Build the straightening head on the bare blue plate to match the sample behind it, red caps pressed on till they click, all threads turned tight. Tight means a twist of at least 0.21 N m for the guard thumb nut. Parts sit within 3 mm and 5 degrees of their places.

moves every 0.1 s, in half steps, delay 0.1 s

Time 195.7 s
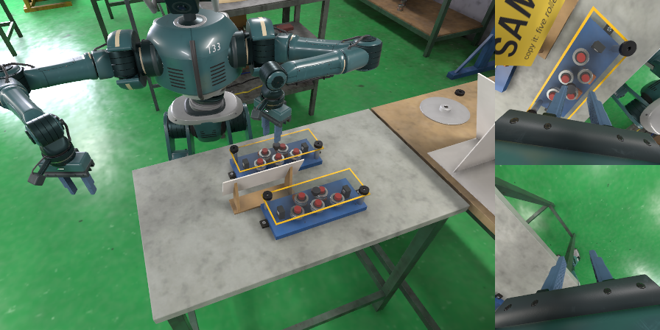C546 R384670391500600500400500503045e333616447 L519669444500600500427500569038e586617479

L576496507500462498500
L574496505500462498500
L574496505500462498500
L574498507500462500500
L572498507500462500500
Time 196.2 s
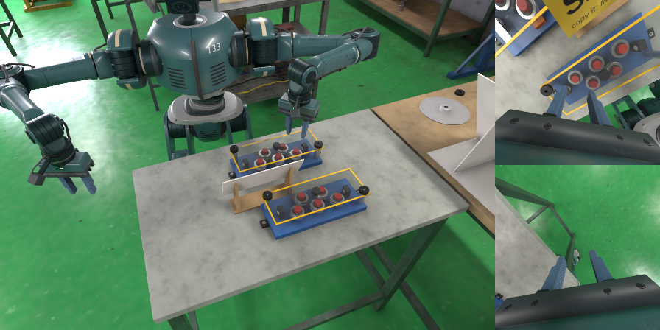C546 R384670391500600500400500503045e333616447 L536668446500600500410500543038e590620496

L572498507500462498500
L564506505500468498500
L554514503500466500500
L532512501500440500500
L512504500500408498500
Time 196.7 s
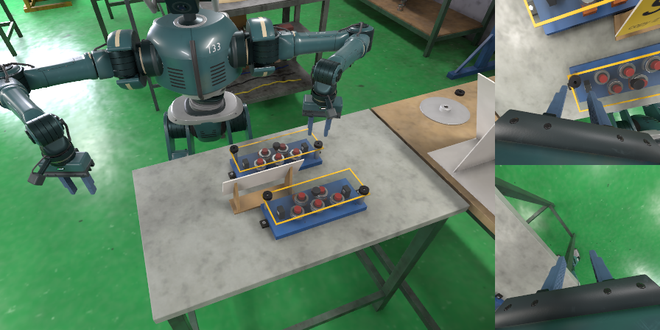C546 R384670391500600500400500503045e333616447 L553669447500600500401500511038e590623512

L500500500500390498500
L498500500500388500500
L500500500500388500500
L500500500500388500500
L500498500500388500500
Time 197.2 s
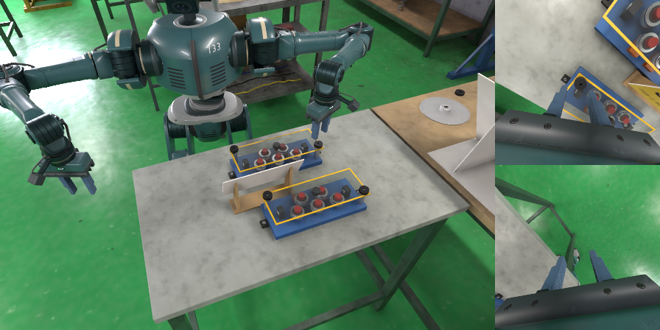C546 R384670391500600500400500503045e333615447 L553670447500600500443500418038e590623513

L500500500500388500500
L500500500500386498500
L500500500500388498500
L500500500500388500500
L500500498498388500500
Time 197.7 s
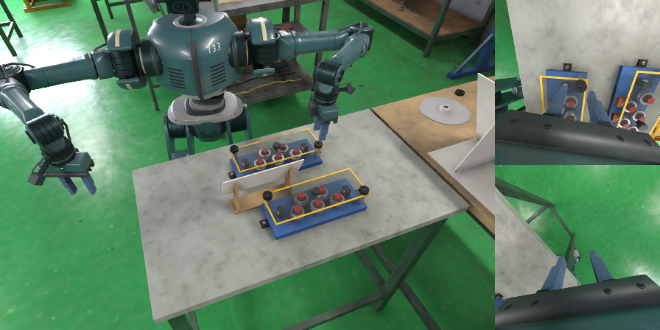C546 R384670391500600500400500503045e333615447 L553670447500600500529500404038e590623512

L500500500500386498500
L500500500500386498500
L500500500500388500500
L500500500498388500500
L500500500500388500500
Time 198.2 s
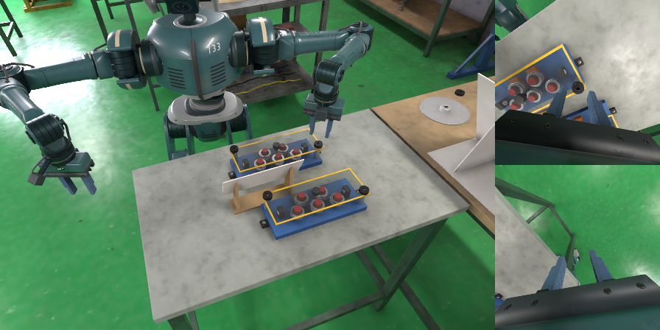C546 R384670391500600500400500503045e333615447 L553670447500600500599500483038e590622513

L500500500500388498500
L500500500500386498500
L500500500500388498500
L500500500500388500500
L500500500500388500500
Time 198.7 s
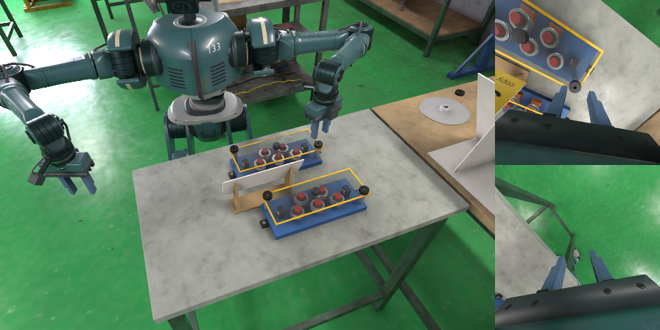C546 R384670391500600500400500503045e333615447 L553669447500600500574500567038e590622512

L500500500500386500500
L500500500500396498500
L500506500500432500500
L500512500500474500500
L500510500
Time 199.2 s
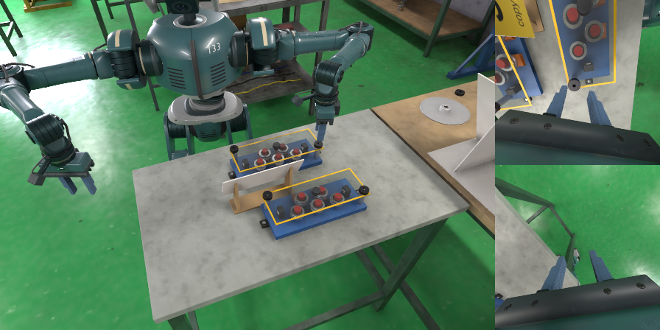C546 R384670391500600500400500503045e333615447 L553671447500600500503500600038e590622512

hold
hold
L500502500500500500500
hold
L500500500
hold
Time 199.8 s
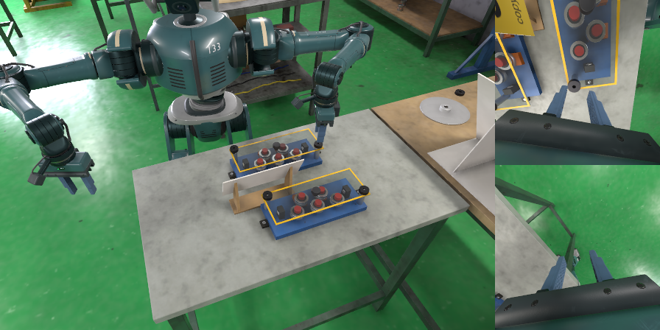C546 R384670391500600500400500503045e333615447 L553671447500600500503500600038e590622512

hold
hold
L502498500
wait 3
L500516494
L500532488
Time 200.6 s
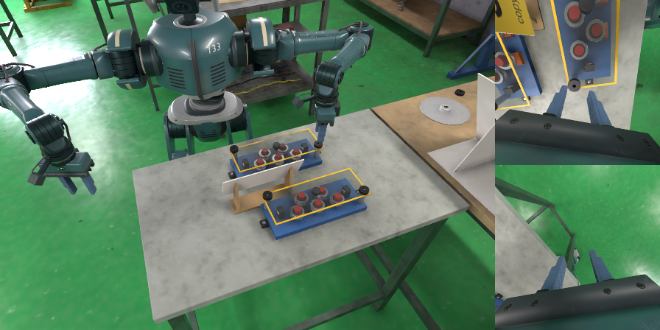C546 R384670391500600500400500503045e333615447 L553671447500600500503500600038e590622513

L500540490
L500536496498500500482
L500524500
L500510500
hold
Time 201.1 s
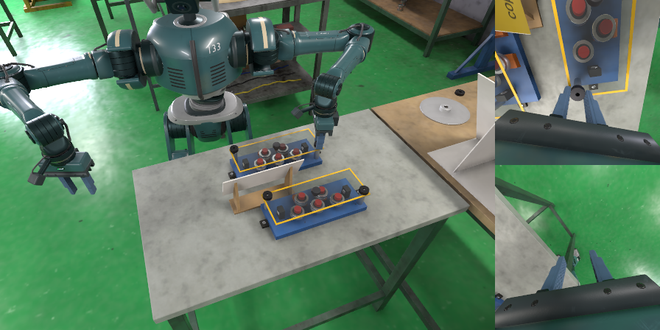C546 R384669391500600500400500503045e333615447 L553679445500600499503501600026e590623511

hold
R524500512500494500495 L500504500500500500492
R548500525500486500500
R573500537500478500500
R587500543500474500500
